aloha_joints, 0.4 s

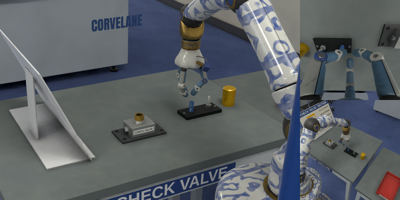R joints -10 36 -18 85 12 61 -72, 582 -25 96, 0 -1 -100, 49 87 0, 16, tips 0 -17 145, 12 7 144, -15 8 144. Torso joints 503. Base. Camera -631 808 738, 79 -45 -42, -49 -87 3
[-0.173, 0.634, -0.323, 1.479, 0.211, 1.063, -1.248, 0.11, 0.000, -0.017, 0.145, 0.012, 0.007, 0.144, -0.015, 0.008, 0.144, 0.503, 0.000, 0.000, 0.000]

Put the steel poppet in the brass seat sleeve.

[-0.031, 0.706, -0.358, 1.378, 0.242, 1.103, -1.412, 0.17, 0.000, -0.020, 0.147, 0.018, 0.010, 0.147, -0.018, 0.010, 0.147, 0.503, 0.000, 0.000, 0.000]
